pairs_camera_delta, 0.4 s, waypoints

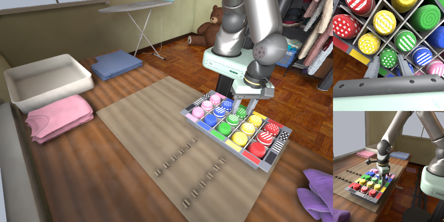R 276 -1 551, 1 73 69, -100 -2 3, 41. Camera 450, -1 -73 -69

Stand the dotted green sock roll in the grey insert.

position x=+0 y=+0 z=+1 rotation rx=-0.5 ry=-0.1 rz=+0.1 grip=+14
